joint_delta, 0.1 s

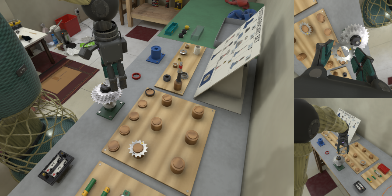R joints 160 3 15 108 -10 -53 -13, 669 -115 172, 0 0 -100, -54 84 0, 64. Torso joints 468. Camera 838 -535 546, -10 68 -73, 99 14 -1

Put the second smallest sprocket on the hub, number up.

R530493510542516508522488
